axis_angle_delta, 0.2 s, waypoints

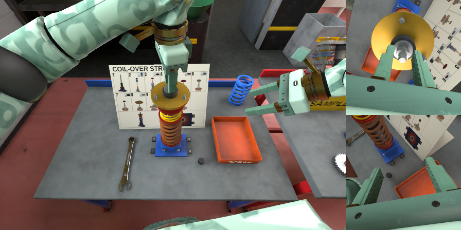R 400 -294 314, 41 57 -71, 82 -58 1, 70. L 456 -61 371, 0 0 -100, 100 8 0, 29. Base. Head -10 53. Camera 147 -13 645, 59 -11 -80, -17 -98 0

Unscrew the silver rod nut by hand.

right position: 0.0 0.0 0.0
left position: -0.1 0.0 0.1; gripper: 0.0
base: 0.0 0.0 0.0
head: 0.1 0.1
